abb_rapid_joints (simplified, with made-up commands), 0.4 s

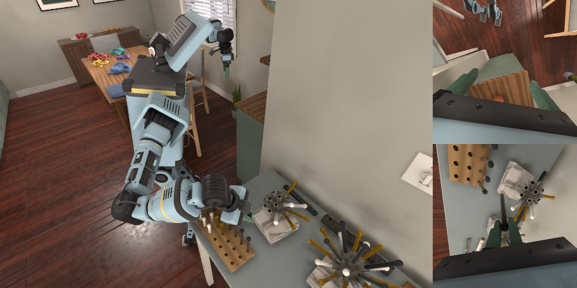R joints -30 61 64 110 84 -84 24, 319 -597 1084, 53 10 -84, 38 86 34, 16. L joints -11 128 40 120 126 -83 48, 341 291 1215, 0 0 -100, 0 100 0, 110. Torso joints 506. Base. Camera 215 -1002 1742, 2 77 -64, 100 -7 -6
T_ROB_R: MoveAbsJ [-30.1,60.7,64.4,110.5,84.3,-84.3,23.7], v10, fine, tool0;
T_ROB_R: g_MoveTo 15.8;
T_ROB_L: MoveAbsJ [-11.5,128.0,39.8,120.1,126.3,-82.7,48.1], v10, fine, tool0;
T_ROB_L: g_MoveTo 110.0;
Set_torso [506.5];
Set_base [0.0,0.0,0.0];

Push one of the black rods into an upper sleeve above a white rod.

T_ROB_R: MoveAbsJ [-22.0,65.2,53.6,103.3,94.0,-72.5,23.0], v200, fine, tool0;
T_ROB_R: g_MoveTo 0.0;
T_ROB_L: MoveAbsJ [-11.3,127.9,39.8,120.2,126.3,-82.7,48.1], v10, fine, tool0;
Set_base [0.0,0.1,0.0];
